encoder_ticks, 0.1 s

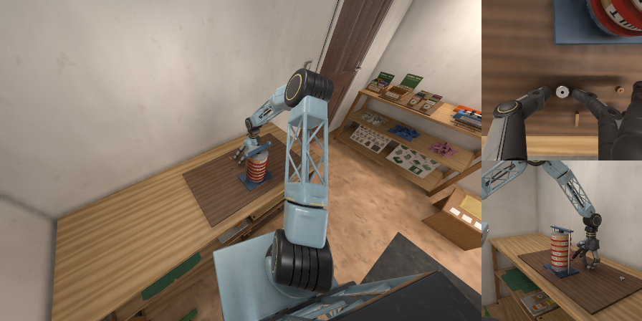R joints 27 53 24 93 -30 41 -93, 767 -135 43, -1 -1 -100, -25 97 -1, 38, tips 0 -32 176, 30 125 157, 0 30 178, -30 125 157. Torso joints 515. Head -17 48. Camera 16 180 884, 64 -20 -74, -29 -96 0
2358,2648,2321,3108,1703,2514,994,38,0,-32,176,30,125,157,0,30,178,-30,125,157,515,1854,2594

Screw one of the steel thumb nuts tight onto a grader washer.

2356,2655,2318,3107,1700,2507,996,38,0,-32,175,30,125,157,0,30,178,-30,125,157,515,1854,2594
